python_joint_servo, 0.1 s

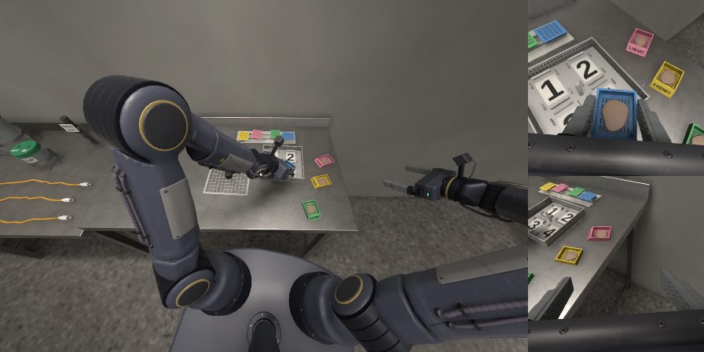R joints 33 16 -12 101 53 59 60, 471 -379 159, 61 55 -57, 67 -74 0, 110. L joints -37 31 -20 123 149 13 13, 486 7 106, 59 -44 -67, -59 -81 1, 51. Torso joints 492. Base. Camera 43 12 655, 56 11 -82, 19 -98 0
right.servo_j([0.577, 0.283, -0.201, 1.765, 0.931, 1.038, 1.040])
right.gripper.move(0.110)
left.servo_j([-0.654, 0.543, -0.357, 2.143, 2.603, 0.222, 0.232])
left.gripper.move(0.051)
torso.move(0.492)
base.move(0.000, 0.000, 0.000)

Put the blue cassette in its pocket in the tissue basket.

right.servo_j([0.578, 0.284, -0.201, 1.764, 0.931, 1.039, 1.039])
left.servo_j([-0.981, 0.738, -0.667, 2.025, 2.898, 0.183, 0.354])
left.gripper.move(0.046)
